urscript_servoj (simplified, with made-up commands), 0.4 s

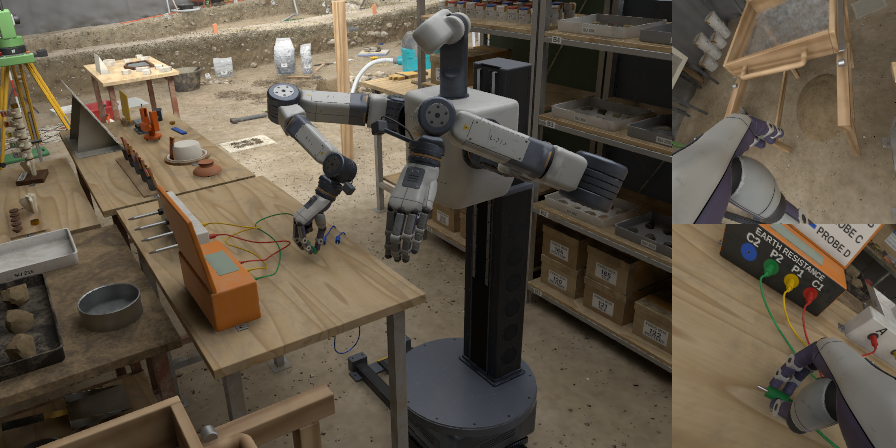R joints 101 33 -116 131 46 -78 116, 450 -82 836, 0 7 -100, 99 -12 0, 8, tips 15 36 124, 25 58 126, 5 59 125, -10 40 60, -21 40 54. L joints 118 77 -90 109 81 -98 63, 482 413 1073, -8 -14 -99, -83 -53 15, 96, tips 15 12 123, 21 -106 124, 4 -106 125, -13 -107 122, -28 -104 102. Torso joints 598. Base. Camera 1072 1315 1600, -41 -81 -42, -88 47 -7
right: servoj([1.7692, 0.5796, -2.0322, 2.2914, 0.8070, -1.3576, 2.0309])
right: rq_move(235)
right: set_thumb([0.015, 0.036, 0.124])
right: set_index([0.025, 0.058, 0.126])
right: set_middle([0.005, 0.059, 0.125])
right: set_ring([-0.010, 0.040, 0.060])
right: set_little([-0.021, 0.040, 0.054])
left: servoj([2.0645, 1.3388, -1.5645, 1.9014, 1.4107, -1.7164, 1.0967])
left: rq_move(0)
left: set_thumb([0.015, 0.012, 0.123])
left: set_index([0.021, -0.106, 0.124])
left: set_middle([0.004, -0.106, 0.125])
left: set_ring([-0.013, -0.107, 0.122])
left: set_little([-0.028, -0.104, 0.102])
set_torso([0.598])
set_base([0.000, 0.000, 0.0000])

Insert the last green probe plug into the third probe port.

right: servoj([1.9017, 0.7047, -1.9859, 2.2901, 1.0177, -1.3953, 1.9869])
right: rq_move(255)
right: set_thumb([0.019, 0.064, 0.111])
right: set_index([0.021, 0.043, 0.120])
right: set_middle([0.005, 0.047, 0.119])
right: set_ring([-0.010, 0.041, 0.057])
right: set_little([-0.021, 0.041, 0.052])
left: servoj([2.0650, 1.3372, -1.5643, 1.9010, 1.4108, -1.7176, 1.0976])
